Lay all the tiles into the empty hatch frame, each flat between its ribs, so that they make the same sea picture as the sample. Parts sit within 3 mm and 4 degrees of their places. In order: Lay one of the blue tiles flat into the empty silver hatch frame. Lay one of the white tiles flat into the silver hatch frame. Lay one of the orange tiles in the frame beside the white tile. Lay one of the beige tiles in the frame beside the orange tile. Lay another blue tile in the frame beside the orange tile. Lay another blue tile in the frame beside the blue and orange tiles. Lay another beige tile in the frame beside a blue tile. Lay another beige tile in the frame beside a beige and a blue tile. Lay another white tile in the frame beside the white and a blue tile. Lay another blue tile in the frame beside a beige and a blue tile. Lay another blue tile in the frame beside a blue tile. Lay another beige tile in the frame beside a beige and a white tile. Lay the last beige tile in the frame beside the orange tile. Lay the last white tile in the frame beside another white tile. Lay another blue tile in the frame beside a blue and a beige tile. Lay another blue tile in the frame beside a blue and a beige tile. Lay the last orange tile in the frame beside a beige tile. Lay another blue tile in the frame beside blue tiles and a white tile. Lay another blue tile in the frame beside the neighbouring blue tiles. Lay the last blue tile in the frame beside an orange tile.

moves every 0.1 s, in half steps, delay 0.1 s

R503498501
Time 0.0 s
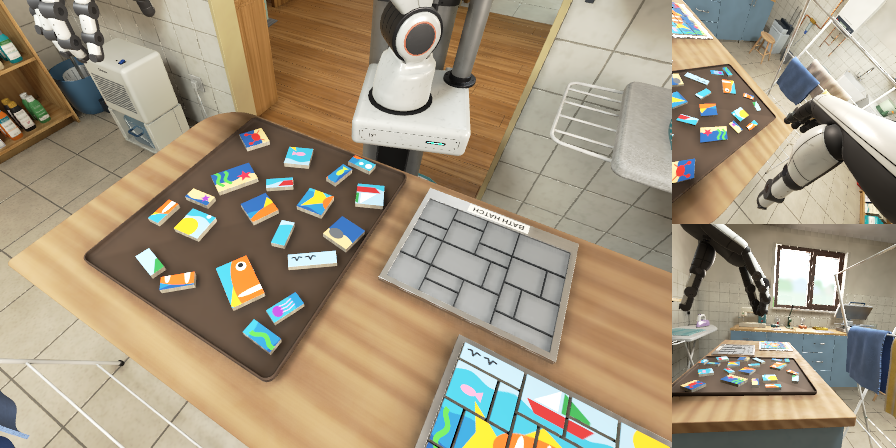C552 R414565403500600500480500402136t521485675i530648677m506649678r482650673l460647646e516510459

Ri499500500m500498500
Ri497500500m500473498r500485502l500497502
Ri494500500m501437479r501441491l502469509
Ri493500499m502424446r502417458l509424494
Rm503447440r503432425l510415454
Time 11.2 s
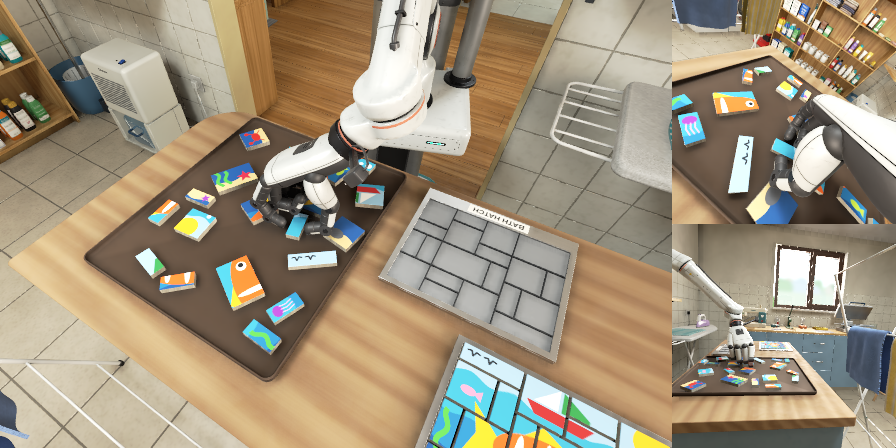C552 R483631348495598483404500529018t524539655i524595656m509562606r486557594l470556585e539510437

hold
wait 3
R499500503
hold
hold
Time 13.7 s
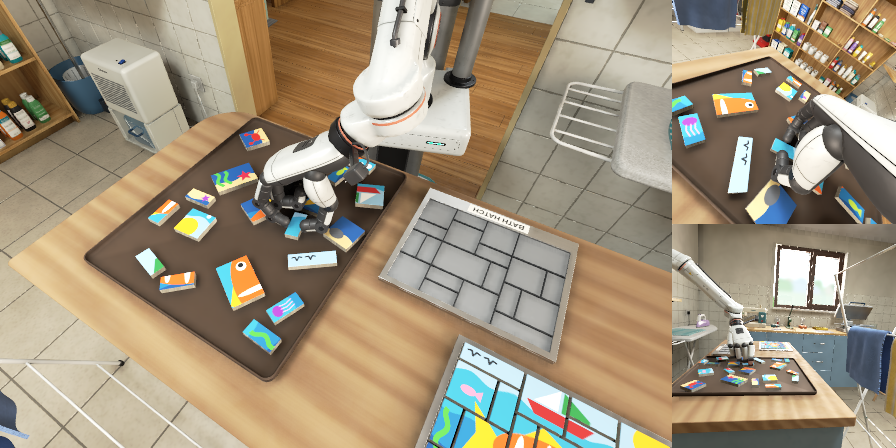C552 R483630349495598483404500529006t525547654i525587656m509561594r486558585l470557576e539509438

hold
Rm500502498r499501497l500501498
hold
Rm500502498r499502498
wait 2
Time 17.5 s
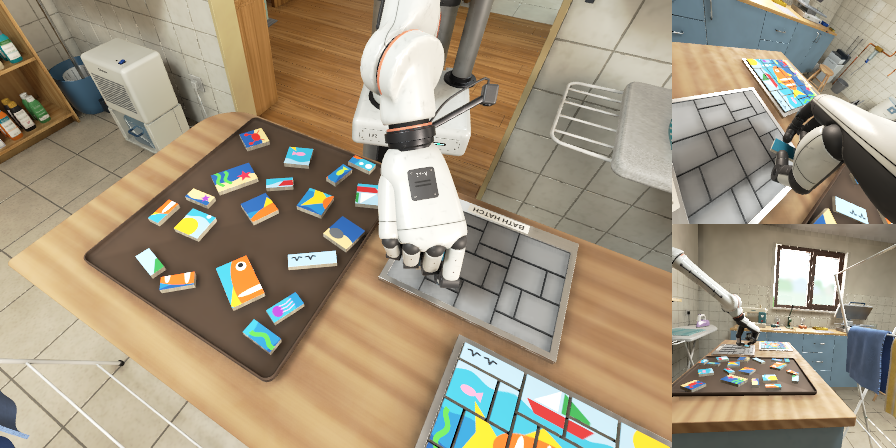C552 R542621325516599502511500401007t525547654i525587656m509564589r485560580l469559573e541507445

R562498473498440496500
R567498473501436497500
R570502471501434497500
R570504474500436496500
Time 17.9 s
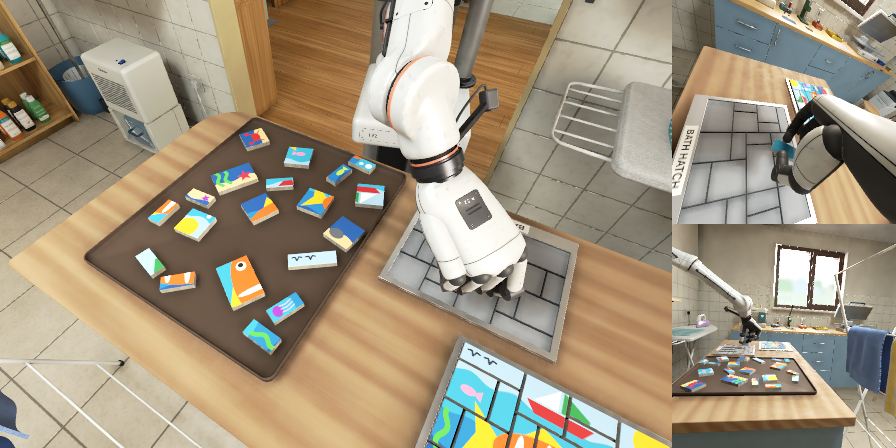C552 R553621320514599508550500413007t525547654i525587656m509564589r485560580l469559573e539512432

R558508477500444496500t499508497r500501499
R549512482501454497500
R535514489503468496500
R521514494501480497500
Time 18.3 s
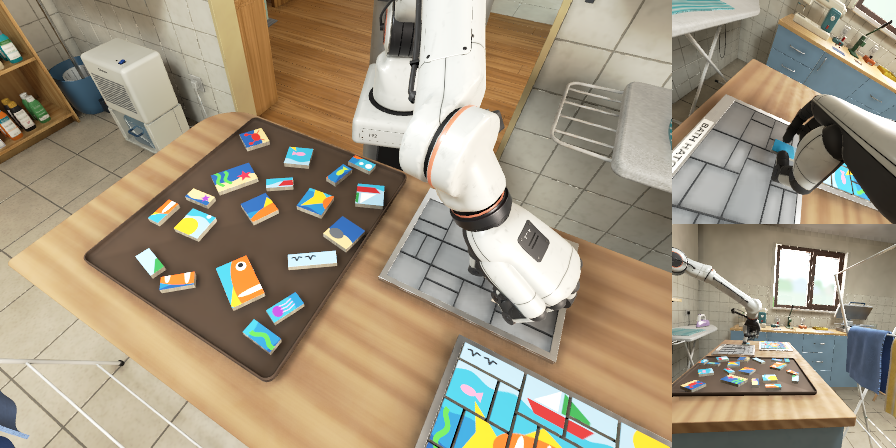C552 R568624314509599514583500445007t523547654i525587656m509564589r486560579l469559573e540520416

R506514499
R501512502
R499508503
R499504503
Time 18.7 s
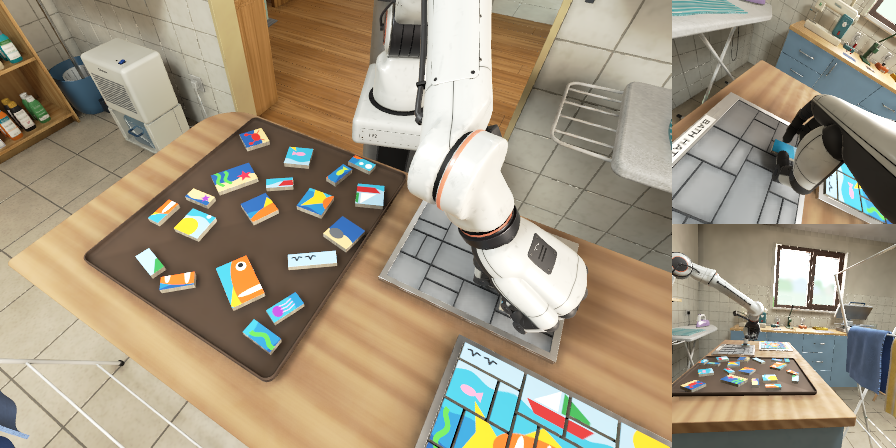C552 R569626313509599515586500450007t523547654i525587656m509564589r486560579l469559573e541524411

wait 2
R498498501
hold
Rt502508496
hold
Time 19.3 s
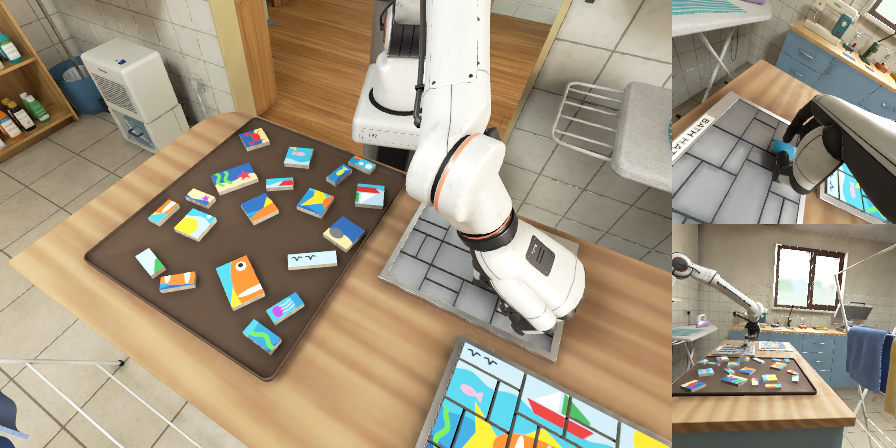C552 R569627313509599515586500449007t523547654i525587656m509564589r486560579l469559573e541524411

hold
R499496503
hold
hold
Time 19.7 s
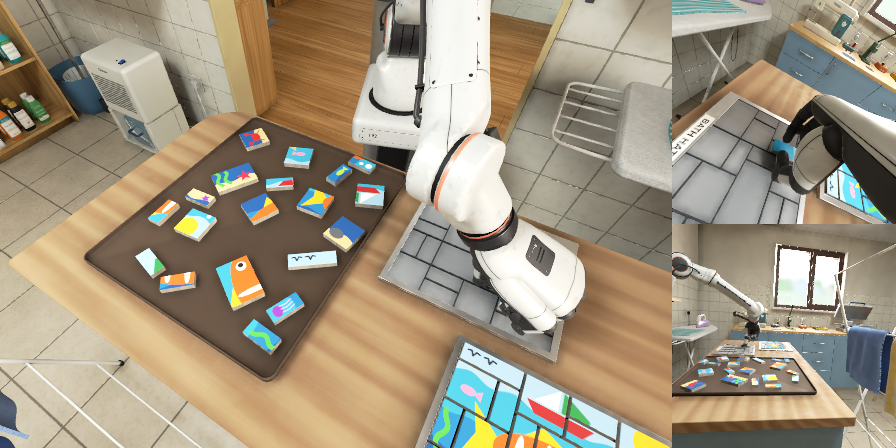C552 R569627313509599515586500449007t524547654i525587656m509564589r486560579l469559573e541524411

hold
R499500503
R502502504
R503504505
R502506504
R499504503
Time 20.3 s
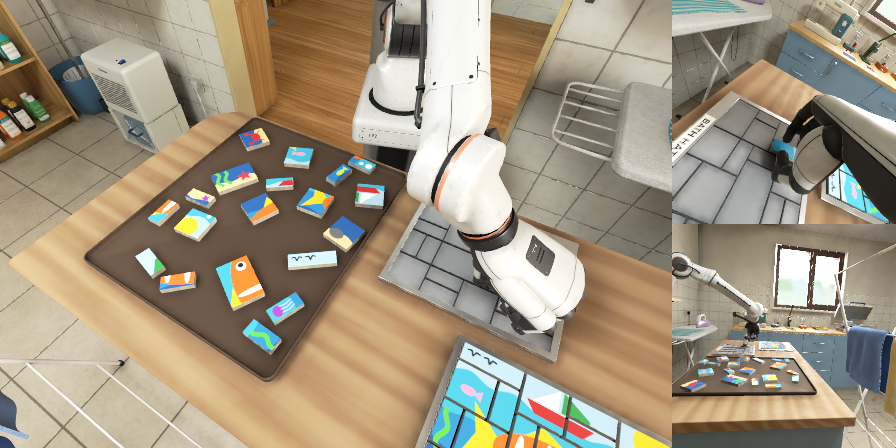C552 R570628313509599515586500449007t524547654i525587656m509564589r486560579l469559573e541524411

R498502501
R498500501
hold
hold
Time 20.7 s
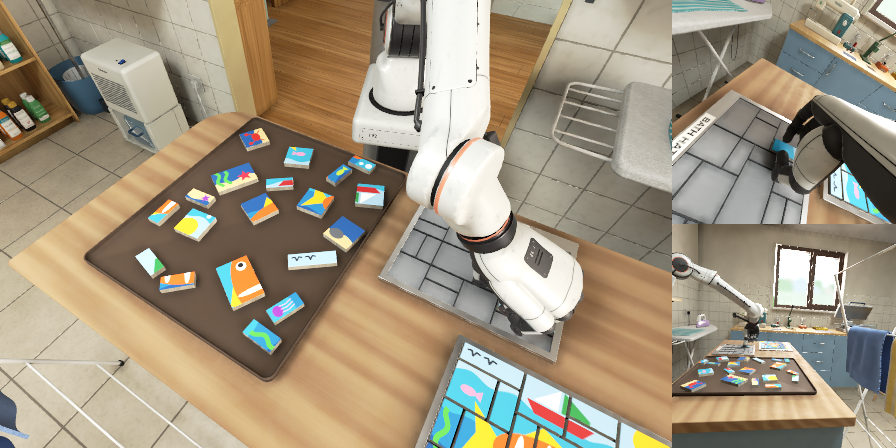C552 R570629314509599515586500449007t524547654i525587656m509564589r486560579l469559573e541524411

hold
Rt501504499i501496499
Rt500500501i500499500
R499494503t500499500i500501500
R499488503
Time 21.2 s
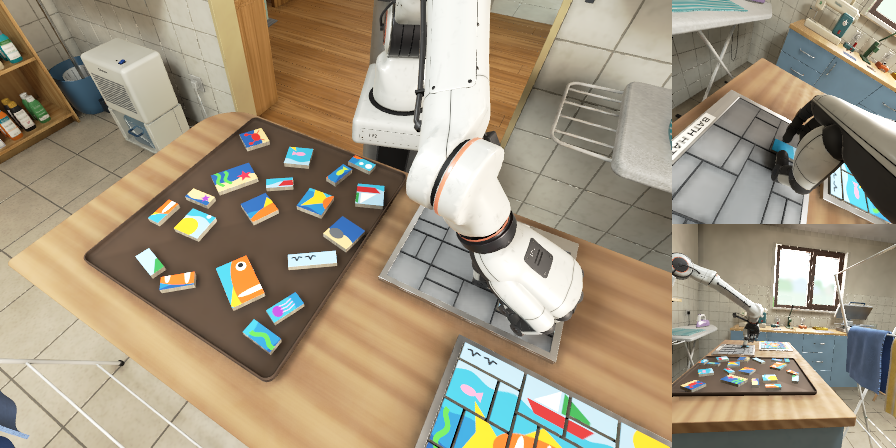C552 R570629314509599515586500449007t524547654i525587656m509564589r486560579l469559573e541524411

R499486503
Rt500499500m500498507r500500504l500499502
Rm500499508r500498505l501497508
Rm500500508r500497510l501498505
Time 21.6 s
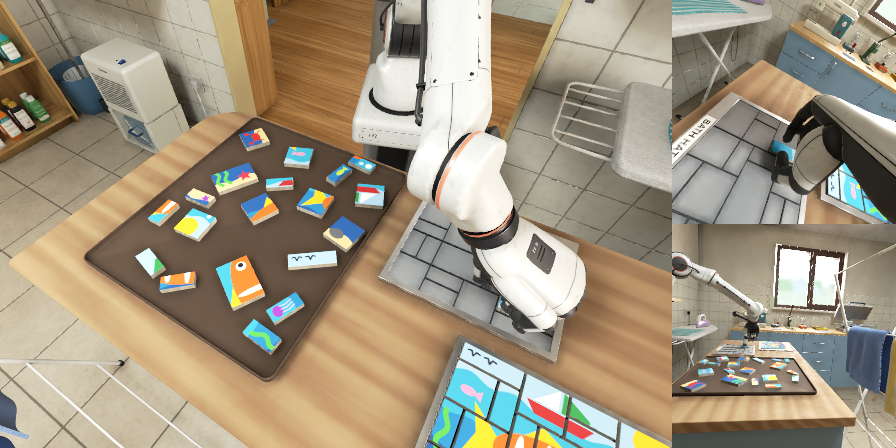C552 R570627314509599514586500449008t524546654i525588656m509563591r486560580l469559573e541524411

Rm500500509r500499506
R495494503500502500500t500497500i499502500m500500503r500500505l500500502
R484486504500506500500m500500503r500500503
R462480506500514500500m500500503r500499504l500500502
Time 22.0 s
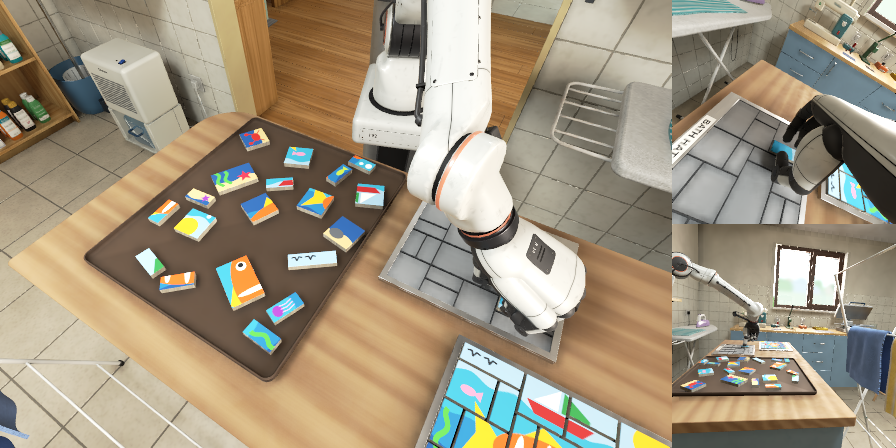C552 R569627314509599515586500449009t524545654i525589656m509562602r486558589l469556579e541523411

R441480508500520500500m500500503l501500502
R418484510500528500500m500500503l501500502
R399486513500536500500r500500501l501500502
R390490513500538500500l500500502
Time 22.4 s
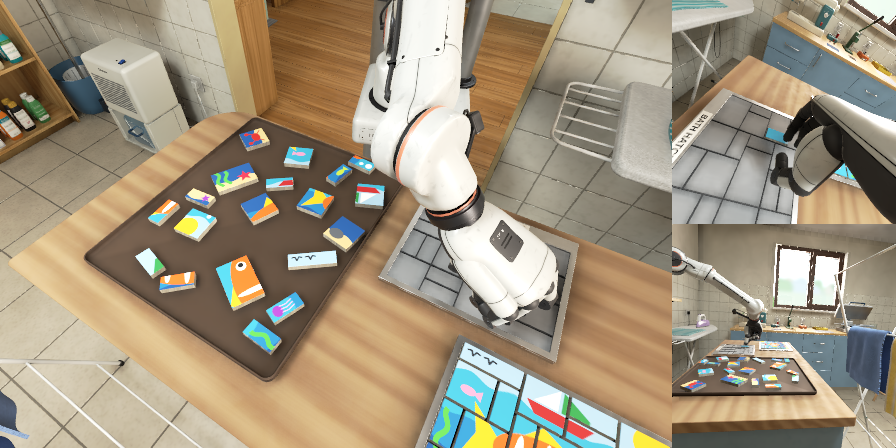C552 R557623315511598513577500436013t524542654i525590656m509562604r486557593l469556582e537520417

R388494514500538500500
R388498514501540502500l501499501
R388498514501540502500l501499501
R387498515499540503500
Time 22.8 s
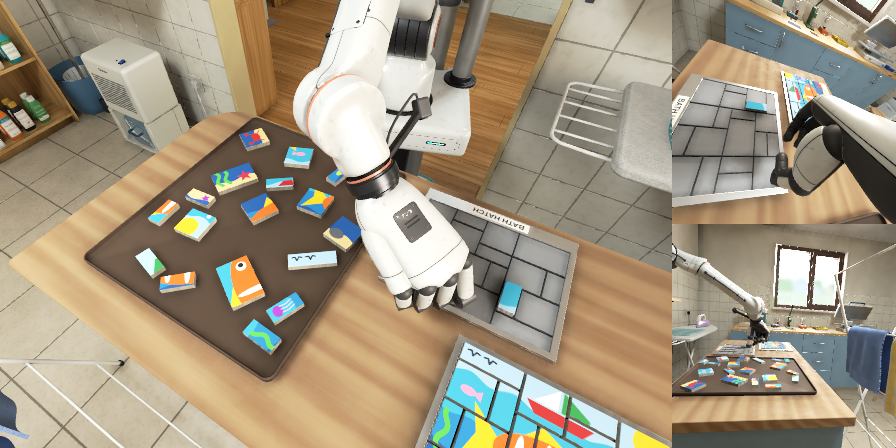C552 R533622317516598509554499416013t524542654i525590656m509562605r486557594l469556584e531516425

R388500514499540503500
R387498515501540502500
R387498515502540504500
R390500513500538504500
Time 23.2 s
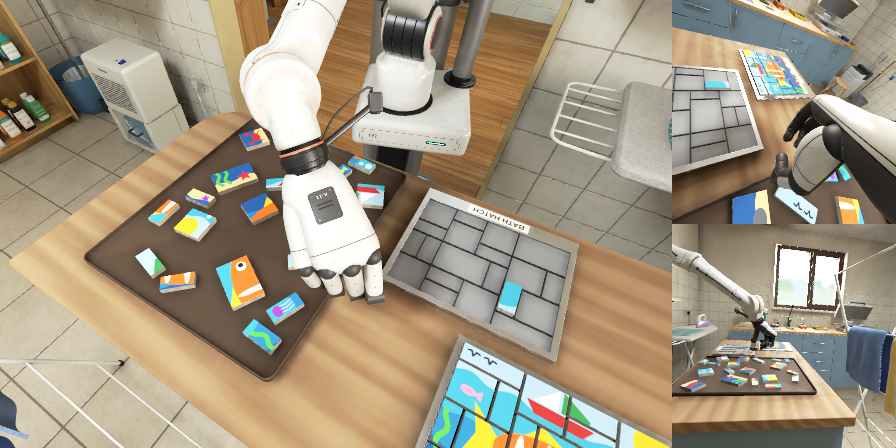C552 R511622320518598505529499404012t524542654i525590656m509562605r486557594l470555584e526514430

R390500513499538503500
R387500515499540503500
R390498513500540504500
R390498513502540504500
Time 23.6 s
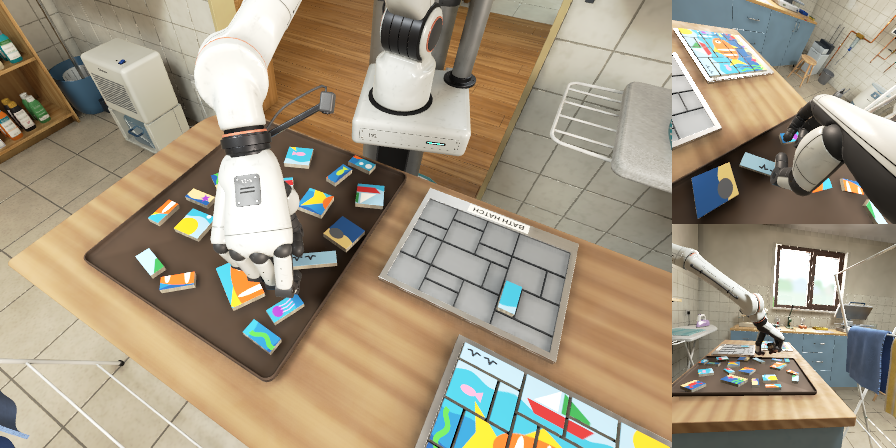C552 R483622323519598499496499400012t524542654i525590656m509562605r486557594l470555584e521514433

R388498514501540502500
R388498514499540503500
R389498511500540504500
R392500512500540504500
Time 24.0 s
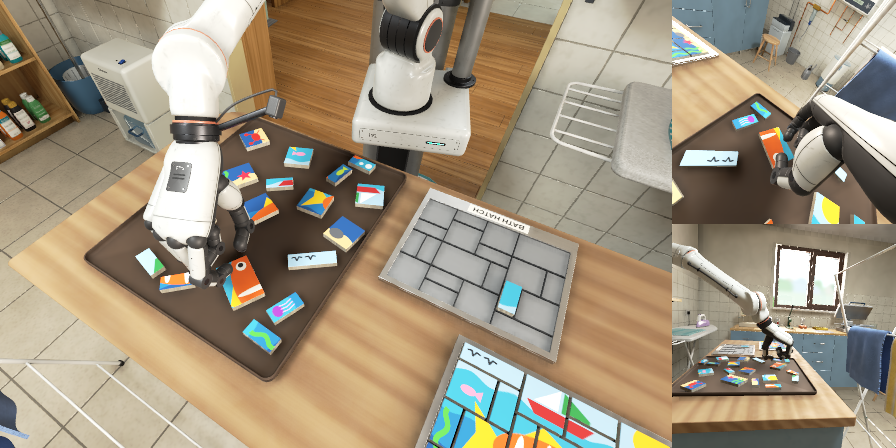C552 R458622326518598493465500406013t524542654i525590656m509562605r486557594l470555584e516516433

R392502512500540504500
R398504511499538503500
R412510509499532503500
R438512507500524504500
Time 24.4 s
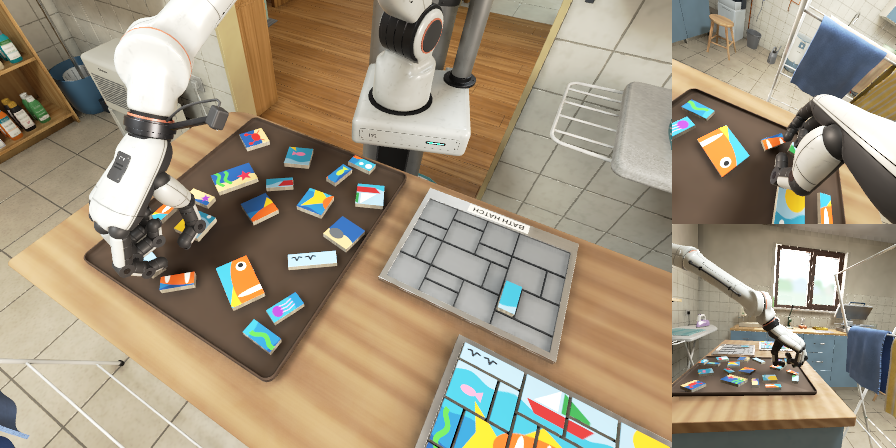C552 R434623328515598489439500421012t524542654i525590656m509562605r486557594l470555585e509520431

R462512504502516504500
R479510502502508504500
R494508501
hold
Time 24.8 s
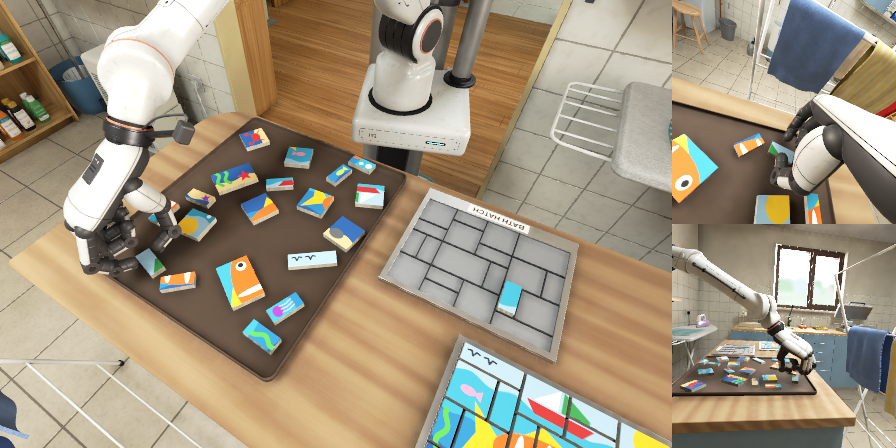C552 R423626329513598487429501429012t524542654i525590656m509562605r486557594l470555585e505523429

R503500501
hold
hold
hold
hold
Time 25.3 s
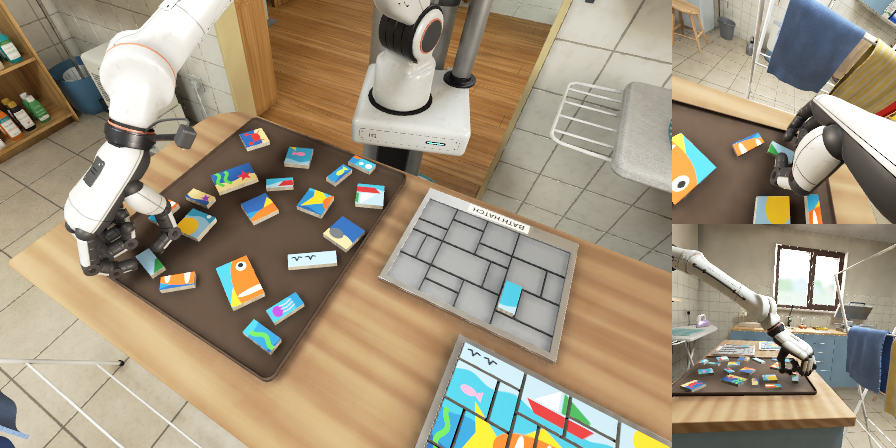C552 R423627329512598488429500429012t524542654i525590656m509562605r486557594l470555585e505523429

hold
R504496500
hold
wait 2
R504504503
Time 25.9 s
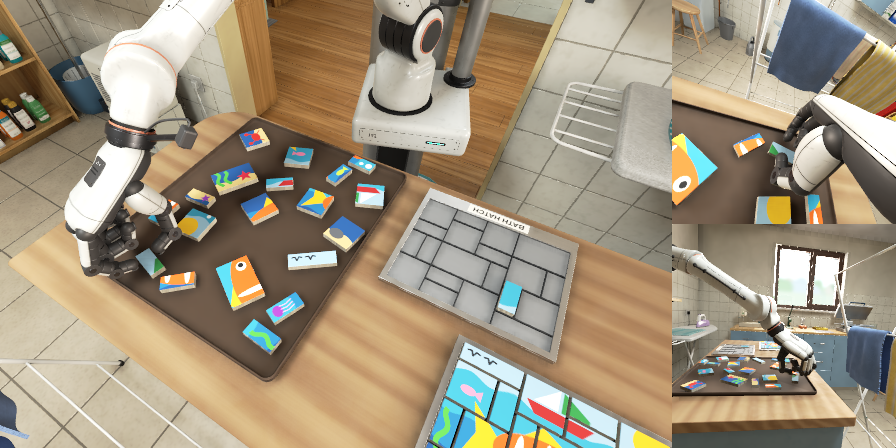C552 R424627329512598488429500429012t524542654i525590656m509562605r486557594l470555585e505523429

R504508503498502501500
R504510503
R504510503
R503510501
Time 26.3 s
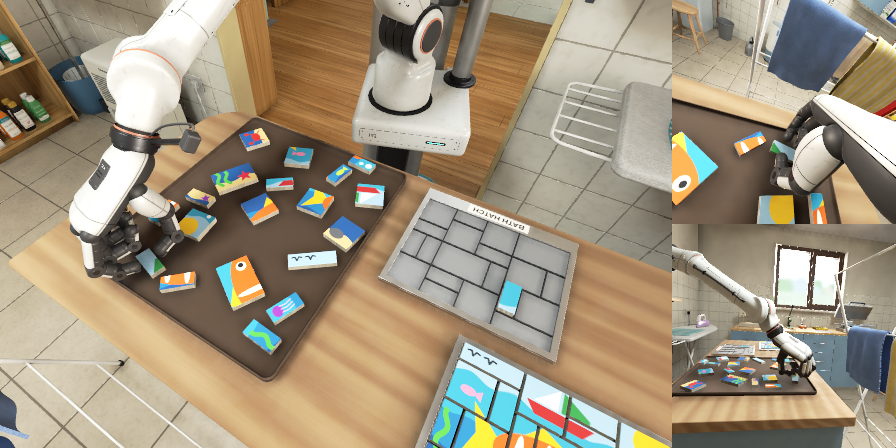C552 R424629329512598487429499430012t524542654i525590656m509562605r486557594l470555585e505523429

hold
R501500502
R501498502500500500500t500503500i500498500
Rt500505500i500496500
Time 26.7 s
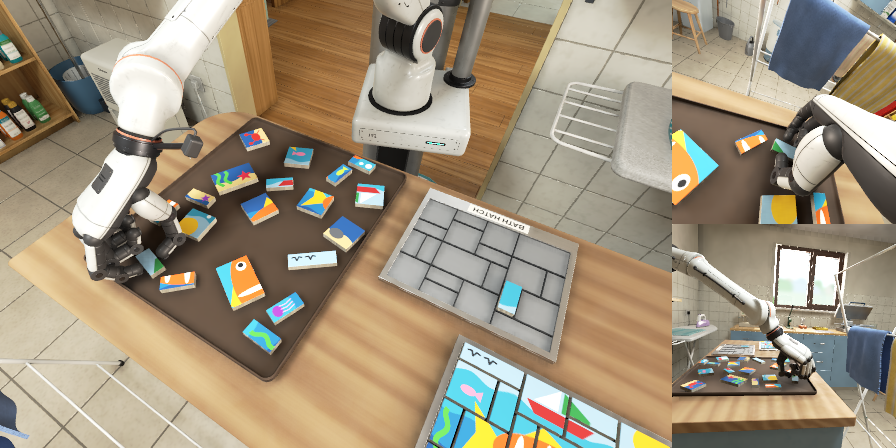C552 R424630329512598487429499430012t524542654i525590656m509562605r486557594l470555585e505524428

Ri500496500
Rt500503500i500495500
Rt500502500i500495500
Rt500500499i500498499
Rt501503497i501496497m500500496r500501496l500501497
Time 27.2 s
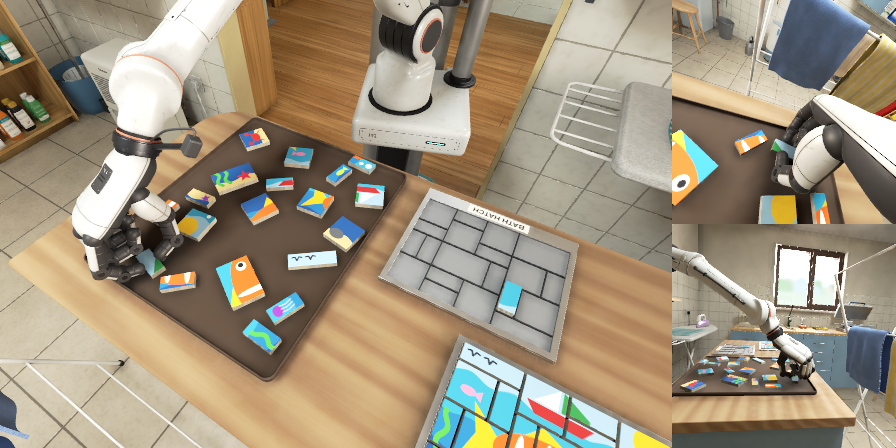C552 R424630329512598487429499430006t524546655i525587657m509562605r486557594l470555585e505524428

Rt501507496i501493496m500499495r500500496l501501496
Rt501508497m500500495r500500496
Rt501510497i501492497m500500495r500500496l501501496
Rm500500496r500500496
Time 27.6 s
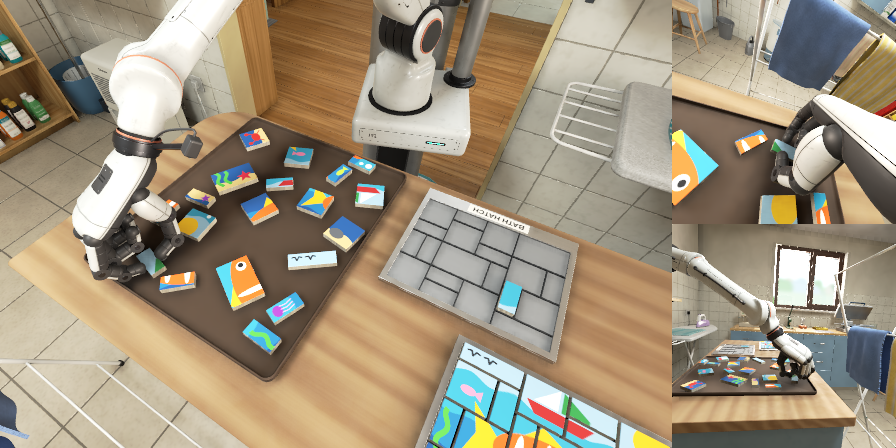C552 R424630329512598487429500430007t524546654i525586656m509562601r486557590l470556581e505524428

Ri502491496m500500496r500501496l500501497
Rm500500496r500501496l500501497
R501494502m500500496r500501496l500501497
R501482502m500500496r499501496l500501497
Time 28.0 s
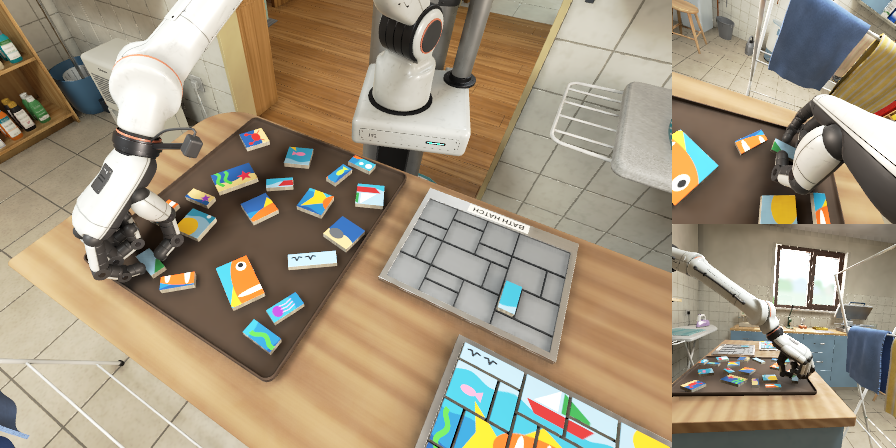C552 R424630329512598487429499430006t524546655i525586657m509562595r486558586l470557577e505524428

R503470501
R513466500m500501497r499501497l500501498
R527470500500498500500
R547474496500496500500m500502498r500502498
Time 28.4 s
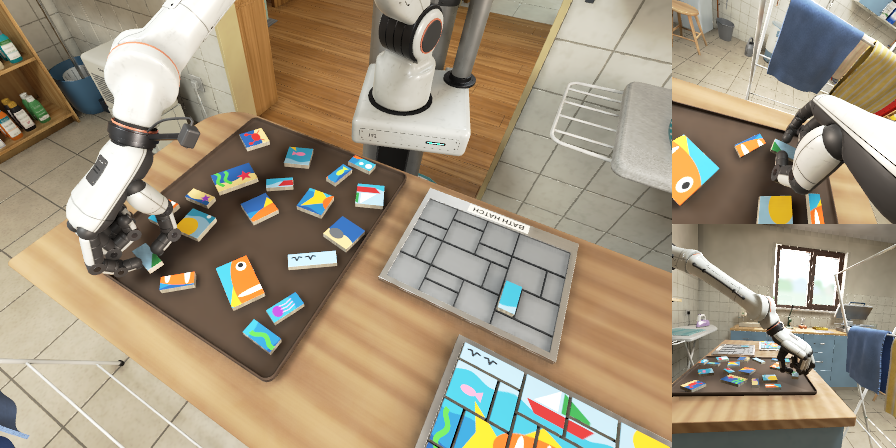C552 R425625329512598487429499430006t524546655i526586657m509562590r486559581l469559573e507522430

R569478494500496500500
R590486492502494499500
R605492489502492499500
R613496488500492500500
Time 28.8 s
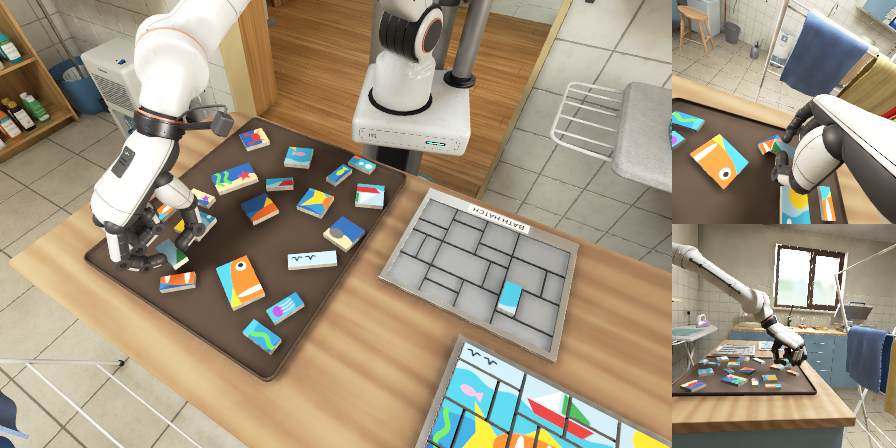C552 R436621328512598487430499428007t524546655i526586657m509564589r486560579l469559572e515517433

R614498489500492500500
R612498490501492497500
R614498489501492497500
R611498489499492498500
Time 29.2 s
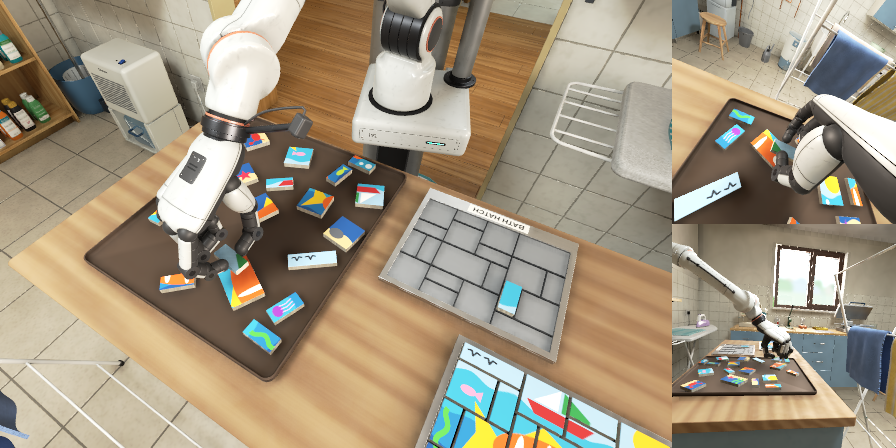C552 R464621325513598488435499424007t524546655i526586657m509564588r486560579l469559572e525512437

R613498488499492498500
R613498488501492497500
R614498489501492497500
R609498489501494497500
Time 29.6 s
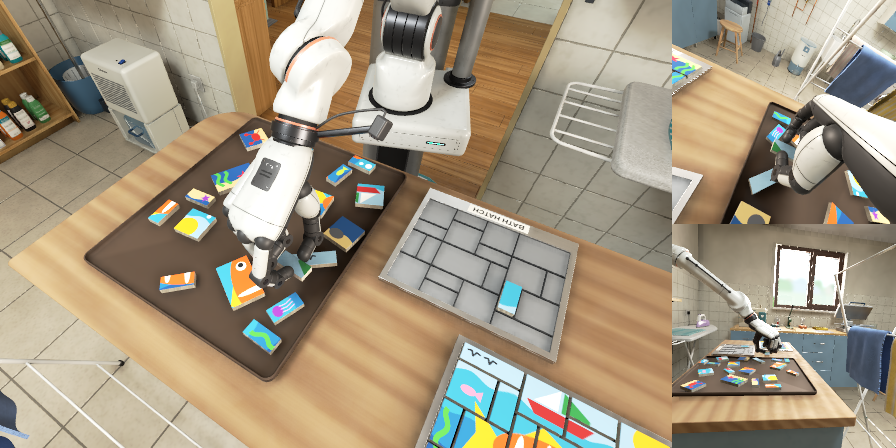C552 R489621321513598489439499420007t524546655i526586657m509564588r486560579l469559572e534509441

R611498489501494497500
R614498487499492498500
R612500490500492500500
R612502490501492497500
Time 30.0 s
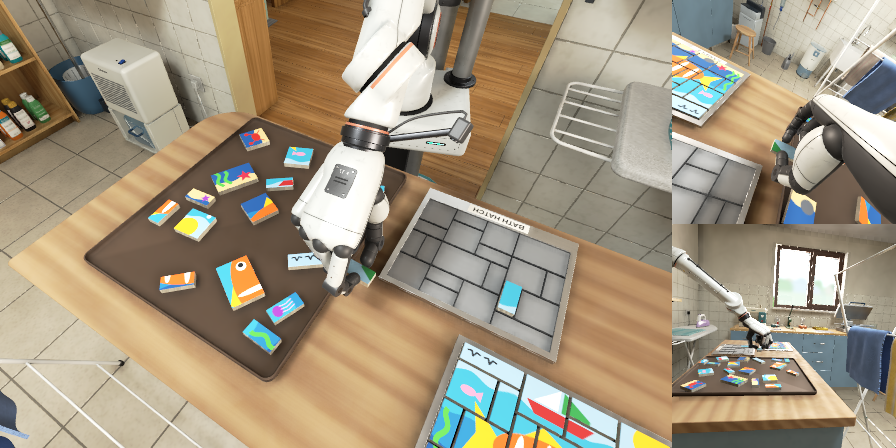C552 R513621319514598489443499418007t524546655i526586657m509564588r486560579l469559572e540508443

R603504490501492497500
R588508491
R566512493499496498500
R547514496
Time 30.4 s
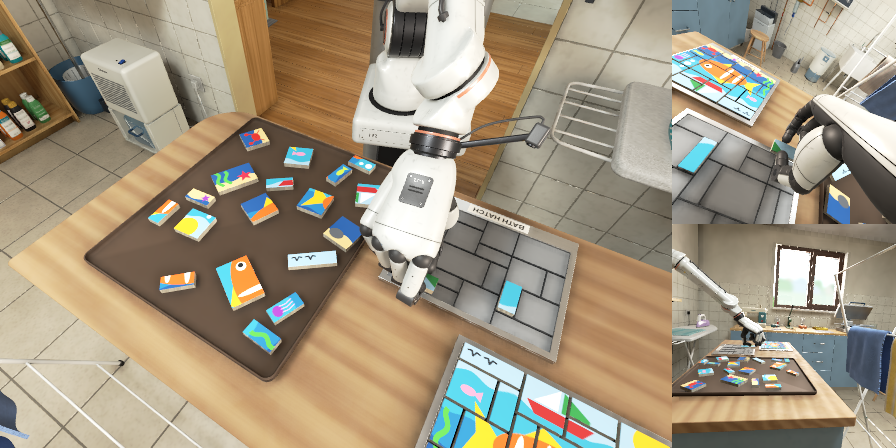C552 R536622316514599491447499415007t524546655i526586657m509564588r486560579l469559572e544508443

R529516499501496497500
R512514501
R501512502
R499508503
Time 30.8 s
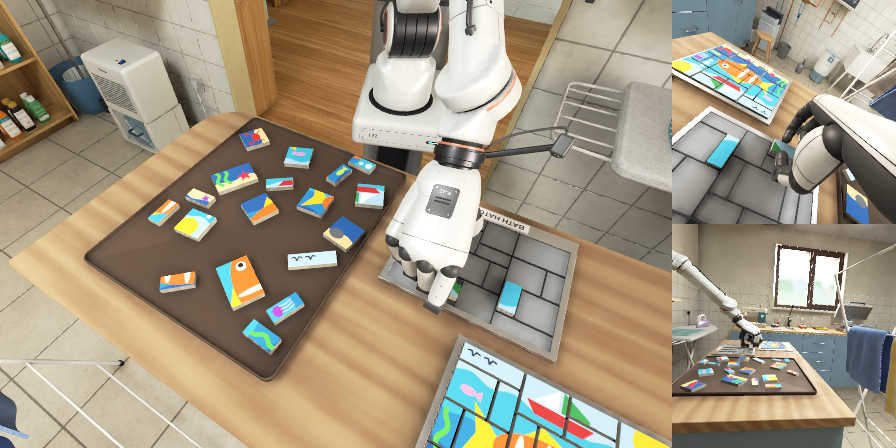C552 R543625315515599491449500414007t524546655i526586657m509564588r486560579l469559572e545508440

R499506503
hold
hold
hold
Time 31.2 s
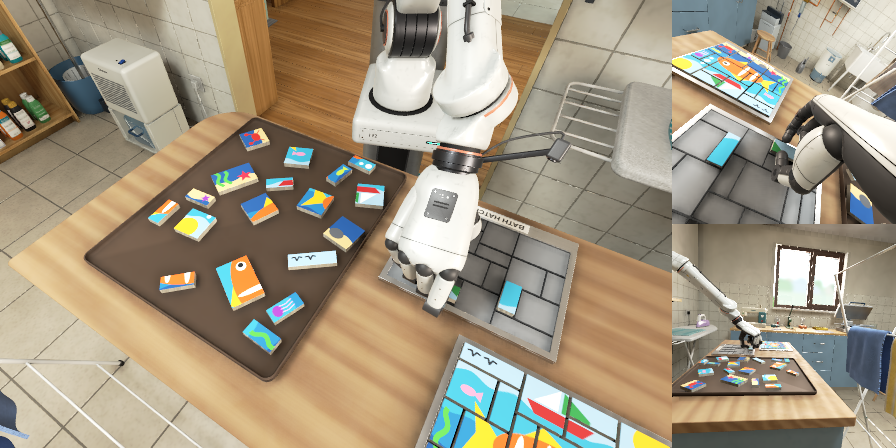C552 R543627315515598491449500414007t524546655i526586657m509564588r486560579l469559572e545509439

R498498501
hold
R496498502
R496498502
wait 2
R498500501
R496504502500502500500
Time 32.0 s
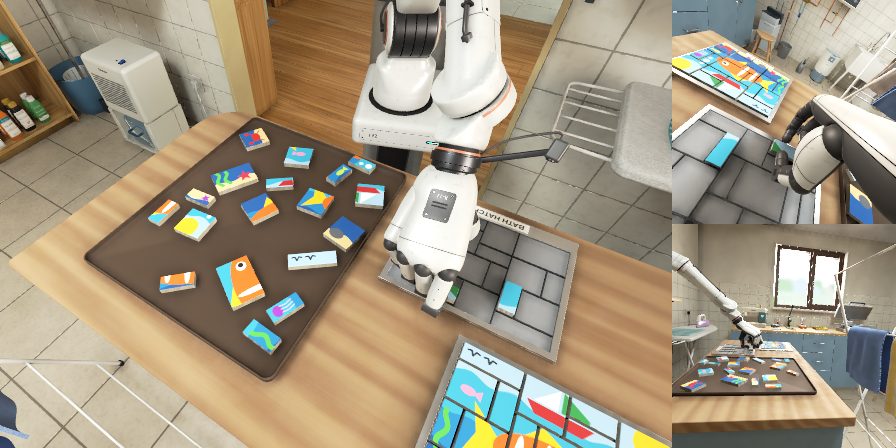C552 R543627315515598491449500414007t524546655i526586657m509564588r486560579l469559572e545509439

R497506504
R499508503497502499500
R501506502
R498504501500500500500
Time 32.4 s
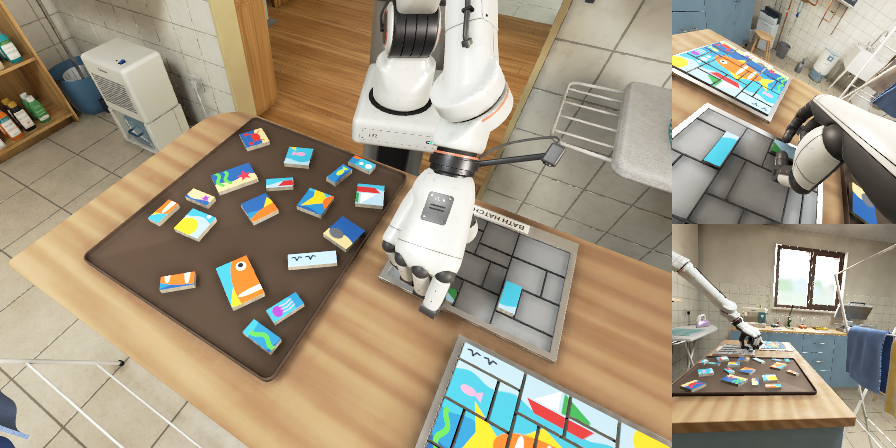C552 R543629315515598490448499414008t524546655i526586657m509564588r486560579l469559572e545509438

hold
R499502503
R499498503
hold
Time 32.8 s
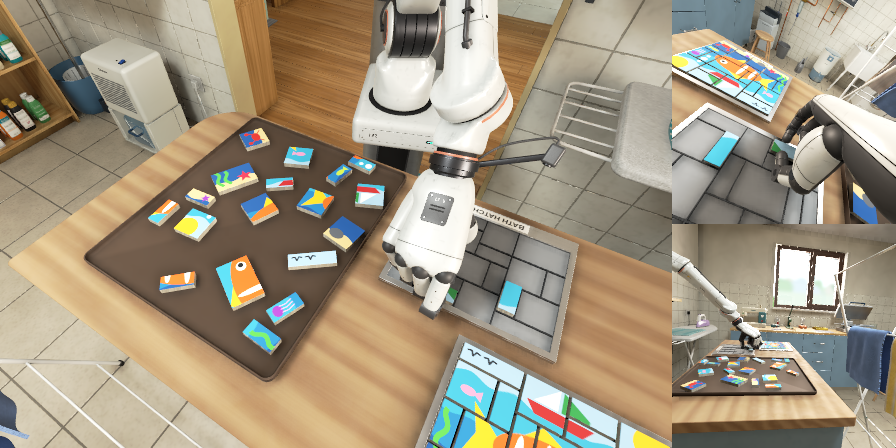C552 R543629315515598490448499414008t524546655i526586656m509564588r486560579l469559572e545509438

hold
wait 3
R500492500
R500488500
hold
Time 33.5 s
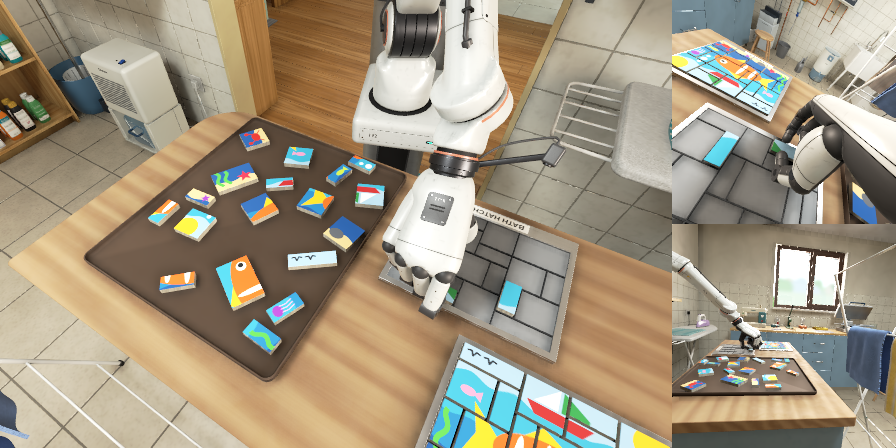C552 R543629315515598490448500414008t524546655i526586656m509564588r486560579l469559572e545509438

R499496503t502510495i501492497
hold
hold
R499498503499500498500
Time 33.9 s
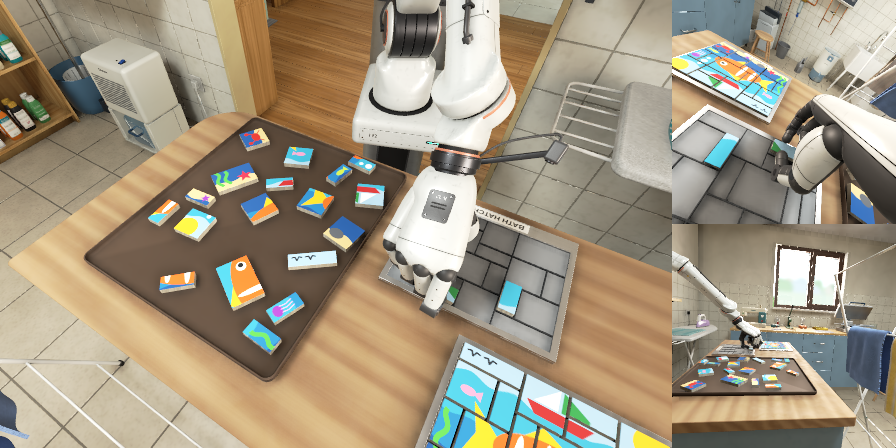C552 R543628315515598490448500414007t525546655i525586657m509564588r486560579l469559572e545509439

R499498503497500495500
R499498503494500492500
hold
R499500503
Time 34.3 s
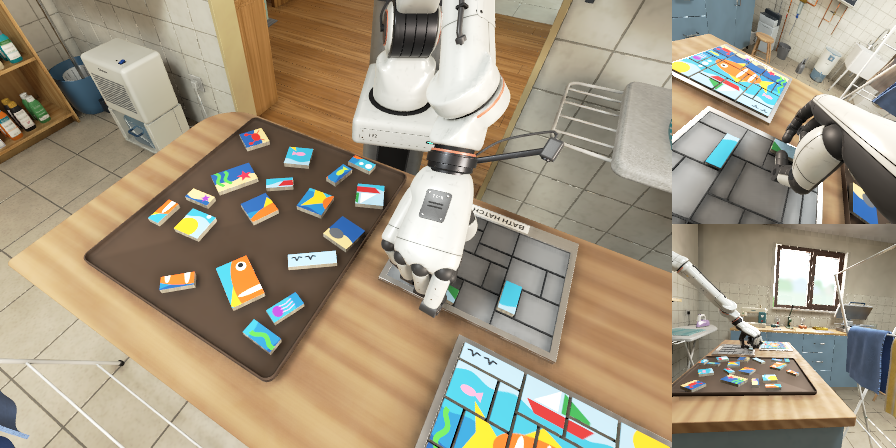C552 R543628315518598489448500414007t525546654i525586657m509564588r486560579l469559572e545508440

R501504502
R501506502
R498504501
R498504501
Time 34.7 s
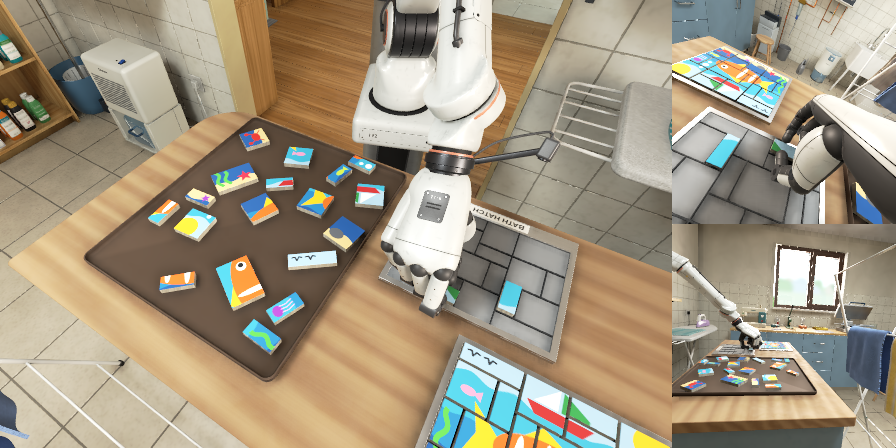C552 R543629315519597487448499414007t525546654i525586657m509564588r486560579l469559572e545509439

hold
R499500503
hold
hold
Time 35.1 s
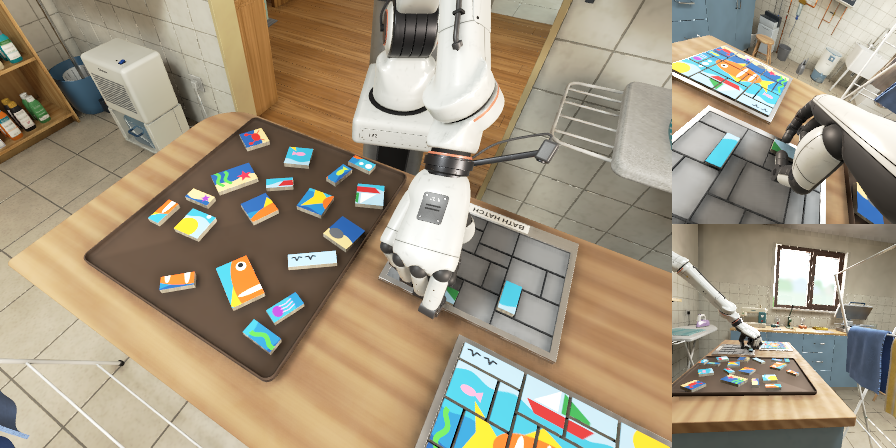C552 R543629315519597487448499414007t525546654i525586657m509564588r486560579l469559572e545509439

hold
Rt501507497i501493497
Rt500502499i500498499
R499500503t500499500i500501500
Rt500498500i500502500
R499498503t500499500i500501500
